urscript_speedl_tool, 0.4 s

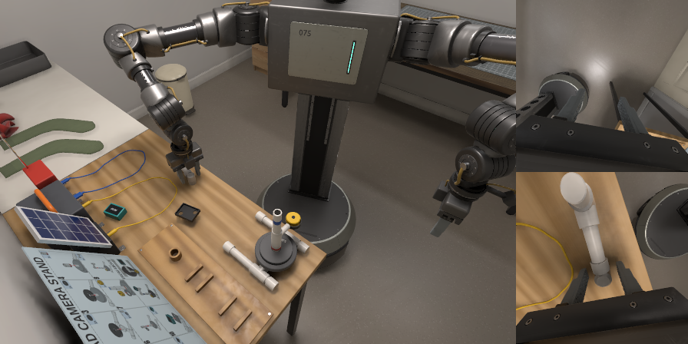R -261 796 724, 0 100 0, 81 0 59, 51. L 434 643 419, 0 100 0, -59 0 -81, 60. Base. Camera 1587, -2 73 68, 100 2 0

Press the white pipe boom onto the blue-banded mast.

speedl(in_tool([0.000, 0.000, 0.001, 0.00, 0.00, 0.00]), a=5) # right
rq_move(252) # right
speedl(in_tool([0.000, 0.000, 0.000, 0.00, 0.00, 0.00]), a=5) # left
rq_move(115) # left
set_base([0.000, 0.000, 0.000])
